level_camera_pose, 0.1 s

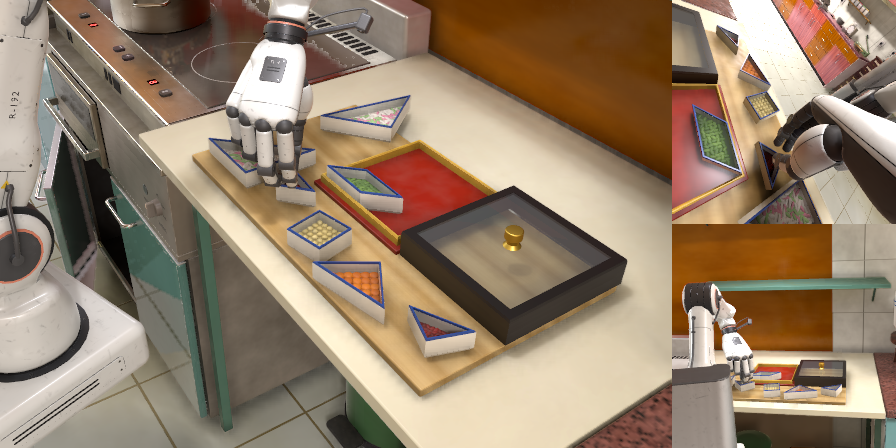R -72 632 1000, 1 100 6, -28 6 -96, 11, tips 22 50 176, 33 83 178, 9 83 178, -14 57 94, -30 56 84. Base. Camera 709, 0 59 81, 100 -1 0
R482658500501600506472506404011t500500500i500500500m500500500r500500500l500500500 B500500500

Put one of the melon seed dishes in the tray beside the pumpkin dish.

R482658500502600507472507404011l501500500
